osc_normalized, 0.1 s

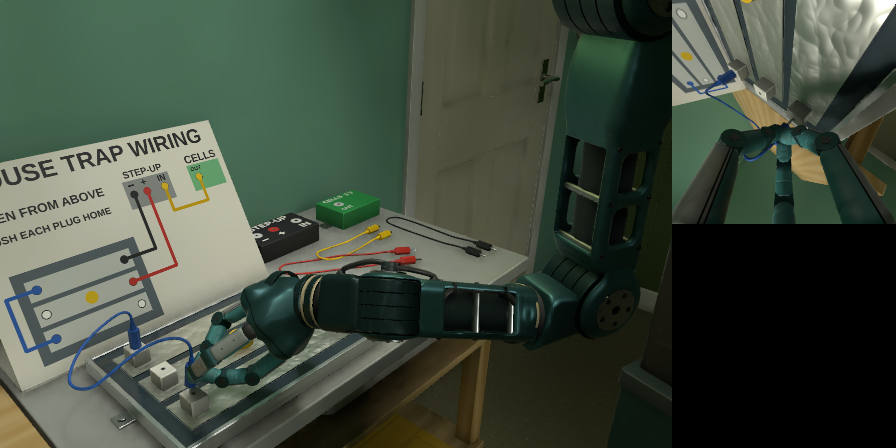R 263 389 77, 33 72 -61, -93 14 -35, 0, tips 0 -9 151, 2 1 148, -12 7 150. Camera -305 535 510, 80 -46 -40, -50 -87 0

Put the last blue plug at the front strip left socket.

[0.001, -0.001, 0.007, 0.000, 0.000, 0.000, 0.89, 0.000, -0.022, 0.019, 0.024, 0.015, 0.027, -0.025, 0.019, 0.031]
